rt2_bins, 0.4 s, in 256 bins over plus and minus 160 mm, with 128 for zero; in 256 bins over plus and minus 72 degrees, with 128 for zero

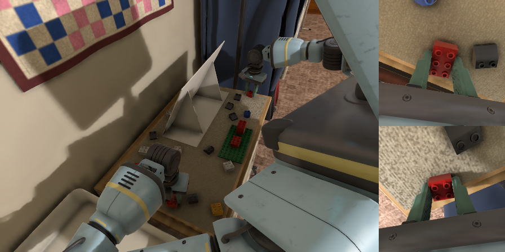R 645 -329 30, 0 1 -100, 97 26 0, 30. L 374 296 38, 0 0 -100, -69 -72 0, 30. Base. Camera 51 396 668, 63 -36 -69, -55 -83 -7

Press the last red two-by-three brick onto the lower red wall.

0 128 128 128 128 128 128 254 154 60 159 128 128 121 255 128 128 128
